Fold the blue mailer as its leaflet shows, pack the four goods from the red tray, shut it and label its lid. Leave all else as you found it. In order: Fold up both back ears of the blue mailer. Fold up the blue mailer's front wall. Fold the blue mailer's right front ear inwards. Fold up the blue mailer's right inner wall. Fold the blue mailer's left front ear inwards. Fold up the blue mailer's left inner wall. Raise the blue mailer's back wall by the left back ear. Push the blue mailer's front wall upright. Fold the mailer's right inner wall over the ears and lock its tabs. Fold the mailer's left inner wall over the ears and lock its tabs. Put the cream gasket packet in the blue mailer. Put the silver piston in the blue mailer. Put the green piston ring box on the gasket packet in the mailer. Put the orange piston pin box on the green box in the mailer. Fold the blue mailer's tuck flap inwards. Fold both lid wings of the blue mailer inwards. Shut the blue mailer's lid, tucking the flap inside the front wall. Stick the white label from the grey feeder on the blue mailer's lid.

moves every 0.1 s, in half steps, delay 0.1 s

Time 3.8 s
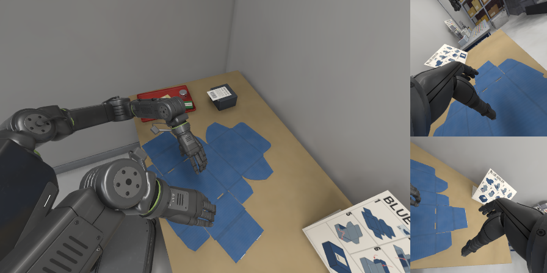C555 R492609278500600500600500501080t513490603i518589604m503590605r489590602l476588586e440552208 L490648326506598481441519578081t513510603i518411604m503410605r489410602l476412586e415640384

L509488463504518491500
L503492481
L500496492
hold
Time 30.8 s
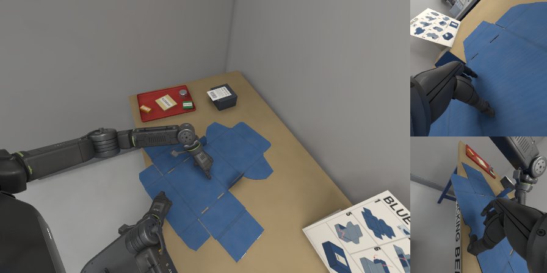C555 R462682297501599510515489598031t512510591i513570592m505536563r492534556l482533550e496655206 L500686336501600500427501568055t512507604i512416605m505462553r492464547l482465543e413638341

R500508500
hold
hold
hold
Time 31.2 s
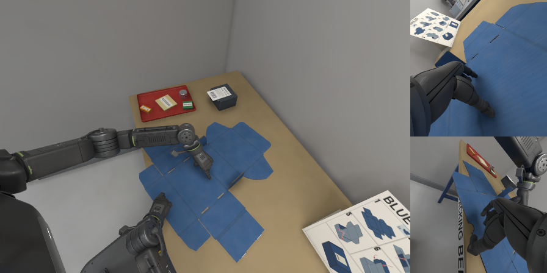C555 R462684296501599510515489598031t512510591i513570592m505536563r492534556l482533550e496656205 L500686336501600500427501568055t512507604i512416605m505462553r492464547l482465543e413638341

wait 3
R502498499
hold
hold
Lt501489502i501510502
hold
hold
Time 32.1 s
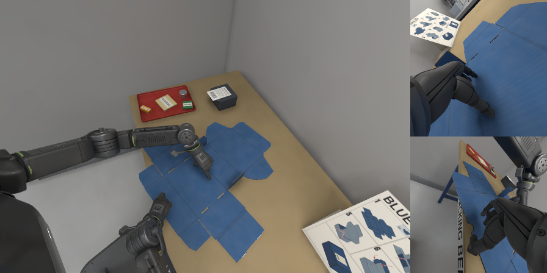C555 R462684296501599511515489598031t512510591i513570592m505536563r492534556l482533550e496656205 L500686336501600500427501568056t512507604i512416605m505462553r492464547l482465543e413638341

R502516501 Lt501492502i501506502
R505528503500498500500 Lt501494501i501504501m500500501r500500501l501500501
R509534504 Lt501495501i501503501m500501503r500501502l501501502
R512528505 Lt501496501i501502501m500501504r500501503l501501503
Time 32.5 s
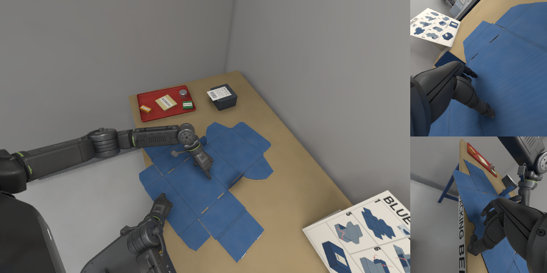C555 R462686297501599510515489598031t512510591i513570592m505536563r492534556l482533550e495656204 L500686336501600500427501568056t512508604i511416605m505462553r492464548l482465543e413638341

R515518509 Lt501497501i501501500m500501504r500501503l500501503
R516510512 Lm500500503r500501503l500501503
R519510516 Lt501497501m500500503r500501503
R516508514t499499500 Li502499500l500500502
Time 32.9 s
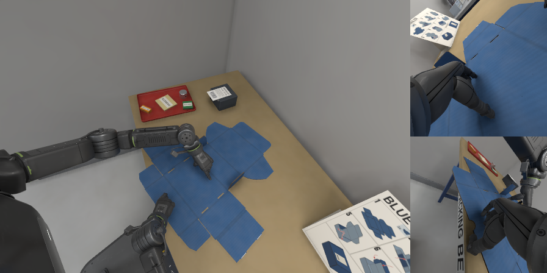C555 R464688298501599510514490598031t514510591i513570592m505536563r492534556l482533550e495656204 L500686336501600500427500568056t511509604i511417605m505463558r492466551l482467547e413638341

Lm500500502r500500502
Lt502497501
R505508505503500497500t496501500 Lm500500501l500500501
R505506505505500495500 Lm500500501r500500501
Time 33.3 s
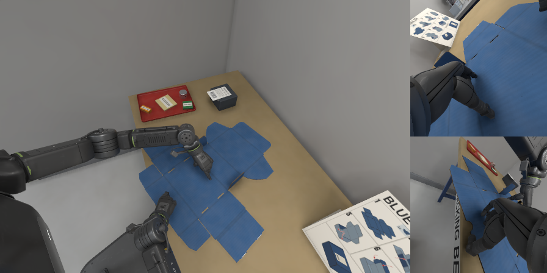C555 R465688299501599510514490598033t515508591i513570592m505536563r492534556l482533550e496656205 L500686336501600500427500568056t511508604i511416605m505463560r492466554l482467548e413638341

R505500505510500491500
R505496503513500486500t495502499 Lm500500501
R505488503520498480500t494503499
R503484503523498476500
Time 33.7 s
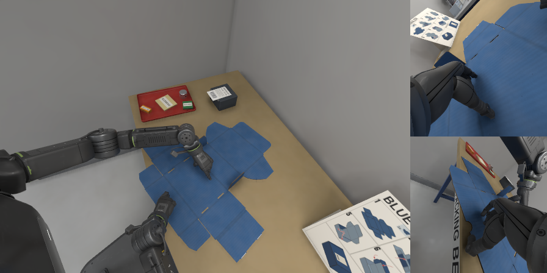C555 R465687299507599515514485598033t516507591i513570592m505536563r492534556l482533550e495657204 L500686336501600500427500568056t511508604i511416605m505464561r492466554l482467549e413638341

R503480503524500473500t493504499
R505478503523500476500t493505498
R507476504516500481500
R510472508t492506498e508494500
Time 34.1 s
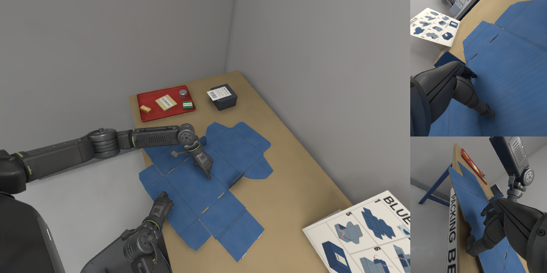C555 R465684299520594527511471595034t515507592i513570592m505536563r492534556l482533550e492659201 L500686336501600500427500568056t511508604i510416605m505464561r492466554l482467549e413638341

R511468512t493506497e515488511 Lt502498501
R516464514e519486516
R520460520e522484519
R522456519502498499500t501499500 Lt502495501i502502501
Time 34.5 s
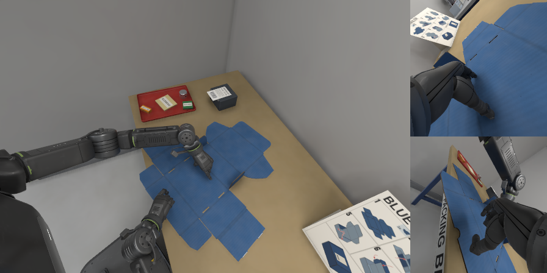C555 R467679300523593529510468594028t508513590i513570592m505536563r492534556l482533550e494657201 L500686336501600500427500568057t511509604i510415605m505464561r492466554l482467549e413638341

R525450526499494498500t505496501 Lt502491502i502507502m500500499r500500499
R530448529498488499500 Lt502486503i502512503m500500497r500500498l501500498
R525462525 Lt502488503i502509502
R514478515499492498500 Lt502491502i502507502m500500497r500500498
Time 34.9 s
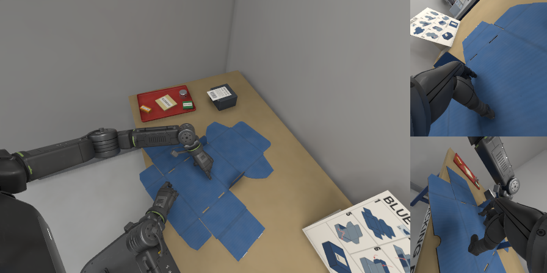C555 R471671305522593529506469595030t512510591i513570592m505536563r492534556l482533550e498654206 L500686336501600500427500568057t511509604i511415605m505463560r492466553l482467548e413638341

Lt502493502i502504501m500500497r500500498l500500498
Lt501494502i502502501
R500500500500500500500 Lt501495502m500499500l500500499
Li502501501m500500502r500500501l500500501
R492506492492502508500 Lt502492502i502506502
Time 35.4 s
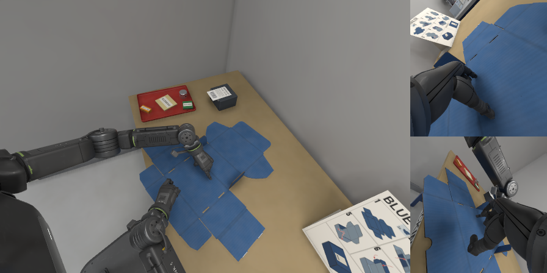C555 R472669306522593530503468595031t512510591i513570592m505536563r492534556l482533550e500651207 L501686336501600500427501568056t511508604i510415605m505463556r492466551l482467546e413638341

R475514475479506524500 Lt502487503i502511503m500501500r500499500l500499500
R462524464470508535500 Lt502488503i502510503m500500497r500500498l500499498
R459532461468510537500 Lt502491502i502507502
R464540466475508529500 Li502506502r500500498
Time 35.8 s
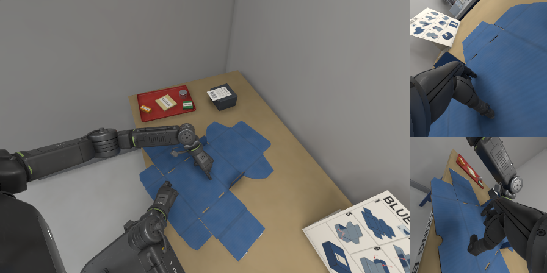C555 R469671302514597522508477597031t512510591i513570592m505536563r492534556l482533550e500652208 L500686336501600500427500568056t511508604i510415605m505464557r492466551l482466546e413638341

R473548476 Lt502488503i502510503m500499499l500500499
R481554484 Lt502487503m500499498r500499498l500499499
R489554490 Lt502490502i502507502
R492544494 Lm500500499
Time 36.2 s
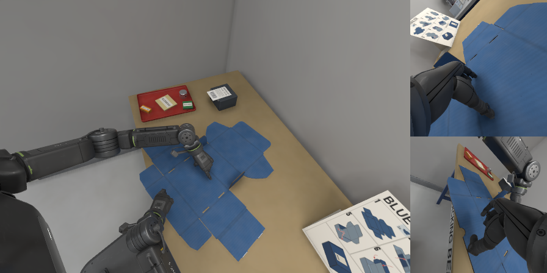C555 R464678297502599511514489598031t512510591i513570592m505536563r492534556l482533550e497654206 L500686336501600500427501568056t511508604i510415605m505463555r492465549l482466544e413638341

R497526497 Lt502489503i502509503r499499499
Lt502490502i502507502
R500504500 Lt502492502i502505502m500500501r500499500
Lt502494502i502503501m500500502r500500502l501501501
